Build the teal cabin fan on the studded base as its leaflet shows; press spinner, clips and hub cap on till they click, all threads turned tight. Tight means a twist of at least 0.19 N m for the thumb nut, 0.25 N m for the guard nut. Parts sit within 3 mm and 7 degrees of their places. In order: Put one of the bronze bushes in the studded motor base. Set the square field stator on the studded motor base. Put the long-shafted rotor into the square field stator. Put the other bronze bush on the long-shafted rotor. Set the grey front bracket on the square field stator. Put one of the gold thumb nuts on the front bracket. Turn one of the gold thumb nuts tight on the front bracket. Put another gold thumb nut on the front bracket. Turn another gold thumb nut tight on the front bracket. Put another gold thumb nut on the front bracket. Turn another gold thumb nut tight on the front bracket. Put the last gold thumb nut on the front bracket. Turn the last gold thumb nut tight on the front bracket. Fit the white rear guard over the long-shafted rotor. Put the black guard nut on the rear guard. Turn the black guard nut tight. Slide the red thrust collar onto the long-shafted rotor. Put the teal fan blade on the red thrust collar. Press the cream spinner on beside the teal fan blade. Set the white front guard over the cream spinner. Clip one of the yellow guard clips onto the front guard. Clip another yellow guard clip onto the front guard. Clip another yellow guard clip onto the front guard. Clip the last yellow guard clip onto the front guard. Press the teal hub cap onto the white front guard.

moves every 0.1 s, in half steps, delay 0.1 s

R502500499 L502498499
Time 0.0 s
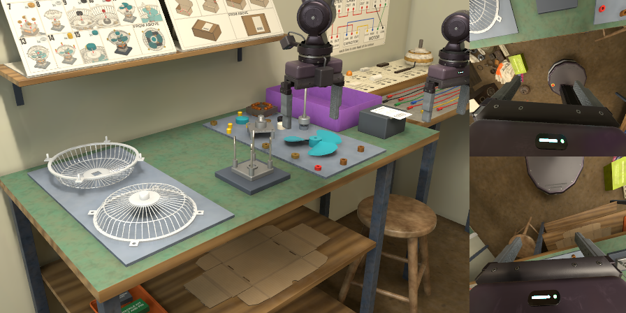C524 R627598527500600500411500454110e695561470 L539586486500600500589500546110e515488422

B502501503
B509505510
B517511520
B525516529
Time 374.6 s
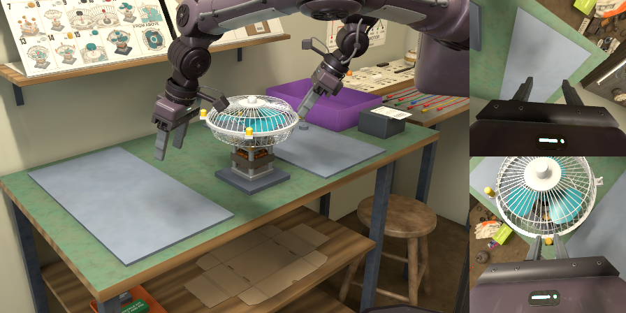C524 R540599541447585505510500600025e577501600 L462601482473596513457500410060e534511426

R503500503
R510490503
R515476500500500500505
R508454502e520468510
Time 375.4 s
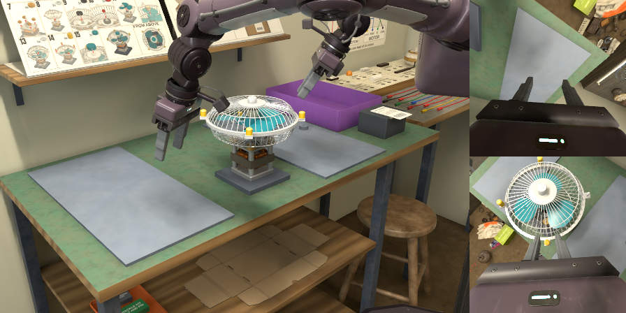C524 R539585543447585505510500600030e585494605 L462601482473596513457500410060e534511426

R454476585
R465500592
R474520595e550530556
R483530595499502502500
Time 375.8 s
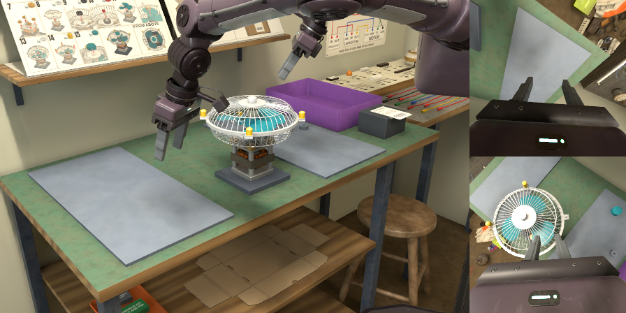C524 R528580561448585505510500600030e597496620 L462601483473596512457500410060e534511426

R487536594499504502500
R492544593500504500500
R493546594502504501500
R496548593e542534529
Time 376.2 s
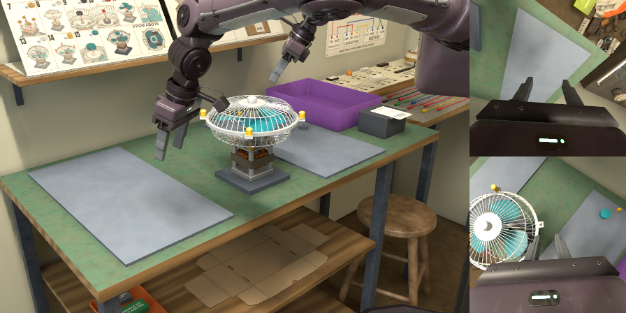C524 R524588582448585506512500599030e608505630 L462601483473596513457500410060e534511426

R497550589499504502500e539530524
R497550589e534534520
R497550589499504502500e534548520
R497550589502504507500e534552518
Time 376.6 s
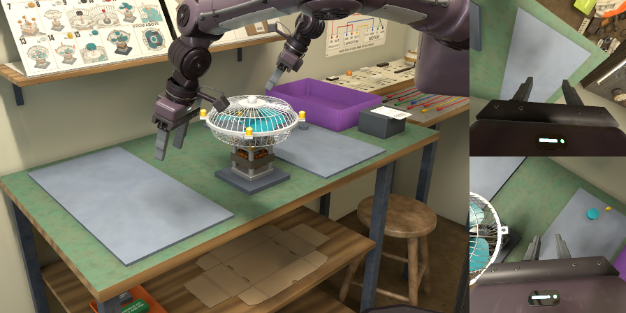C524 R523599603447585508514500599030e618512636 L462601483473596513457500410060e534511426

R497550589503502511500e537548515
R496548591503502518500e544548513
R495546590502502521500
R493544590504502522500
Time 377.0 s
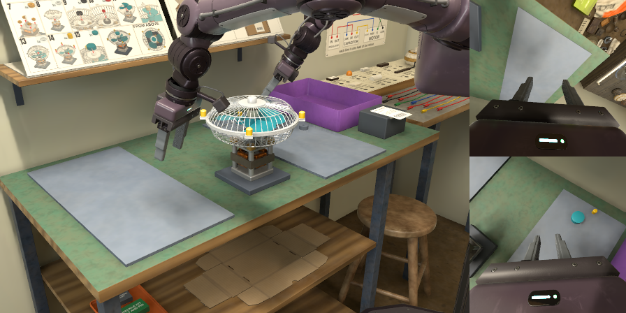C524 R521611623441580510516500599030e628523640 L462601483473596512457500410060e534511426

R491544587504500522500e516536501
R491542589503500520500e504536499
R488540590502500515500
R484538589501500511500
